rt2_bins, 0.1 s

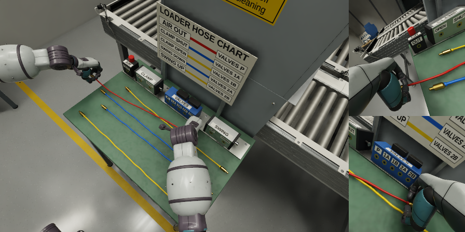R 863 -146 861, 4 1 -100, 99 11 4, 9, tips 24 37 133, 26 79 136, 8 54 93. L 766 435 876, -4 -1 -100, -98 -19 5, 0, tips 24 -50 133, 28 -65 135, 8 -55 79. Base. Camera 461 -324 1746, 42 29 -86, 65 -76 6

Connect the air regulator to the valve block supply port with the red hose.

0 128 128 128 128 128 128 243 128 130 128 128 125 128 128 128 128 128 128 128 128 128 128 255 128 128 128 128 128 128 128 128 128 128 128 128
